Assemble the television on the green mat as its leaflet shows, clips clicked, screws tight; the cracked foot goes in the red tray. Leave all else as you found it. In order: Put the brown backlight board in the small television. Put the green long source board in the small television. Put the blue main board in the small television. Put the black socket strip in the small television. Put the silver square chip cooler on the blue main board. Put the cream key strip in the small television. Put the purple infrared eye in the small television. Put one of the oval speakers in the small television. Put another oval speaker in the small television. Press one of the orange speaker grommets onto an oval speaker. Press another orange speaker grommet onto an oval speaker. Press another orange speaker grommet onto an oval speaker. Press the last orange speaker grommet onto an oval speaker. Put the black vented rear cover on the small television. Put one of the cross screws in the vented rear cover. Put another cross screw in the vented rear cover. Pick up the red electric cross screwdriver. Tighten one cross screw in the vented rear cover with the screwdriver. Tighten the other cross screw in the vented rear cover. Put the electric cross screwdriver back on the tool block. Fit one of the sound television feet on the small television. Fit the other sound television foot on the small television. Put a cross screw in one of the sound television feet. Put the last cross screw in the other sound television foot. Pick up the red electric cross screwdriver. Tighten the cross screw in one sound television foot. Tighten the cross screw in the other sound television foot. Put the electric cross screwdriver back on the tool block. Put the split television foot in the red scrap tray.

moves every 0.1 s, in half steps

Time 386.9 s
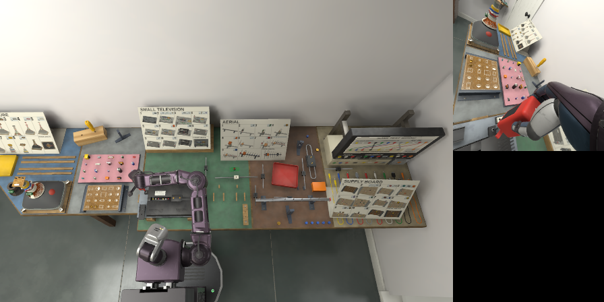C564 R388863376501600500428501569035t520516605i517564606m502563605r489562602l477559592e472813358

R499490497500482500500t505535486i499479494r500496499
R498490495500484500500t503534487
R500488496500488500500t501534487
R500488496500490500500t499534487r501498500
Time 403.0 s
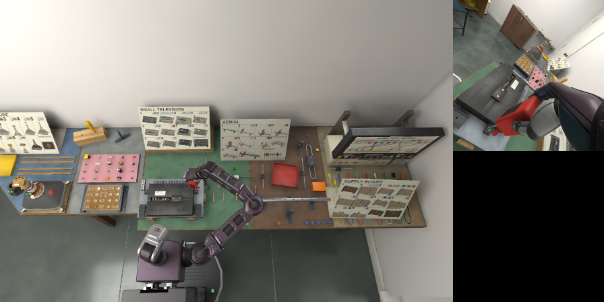C564 R461861376501600507400501507035t520517604i517565605m502563605r489561602l477559592e535823333

R498482499t493533487r501496499
R497466501500502500500
R492448507500510500500t494534487i501479495
R488444514501518498500
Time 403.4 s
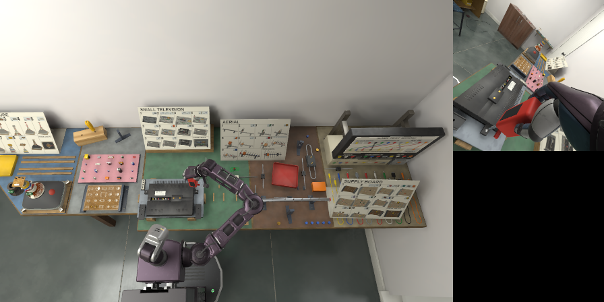C564 R461855378501600506401501511036t513516604i517564605m503564605r489564603l477559592e534821333

R484454521503524499500
R484472523503528499500i500481495r500494499
R484484523500530500500
R484490523500530500500
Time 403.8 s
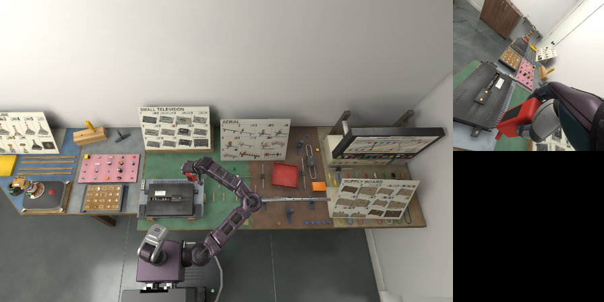C564 R458850383503600506404501530036t510515604i518563605m503565605r489565603l477559592e532817335

R483494525502530501500
R482496527503532499500
R479496532503540499500t503535487r501494499
R473496538503546499500e472476519
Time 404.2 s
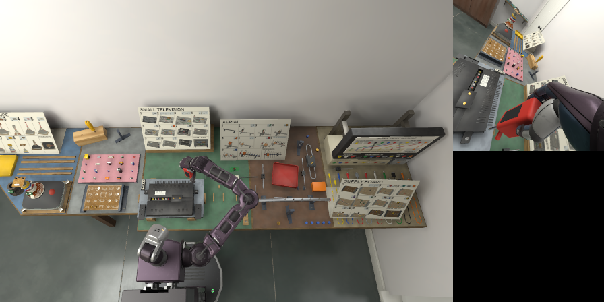C564 R455850389505600506414501552036t510515604i518563605m503565605r489566603l477559592e528815338

R471498543503552499500e463472524
R470496545503554499500e458472525
R472498546503556499500e451478529
R471496548503556499500e447478529
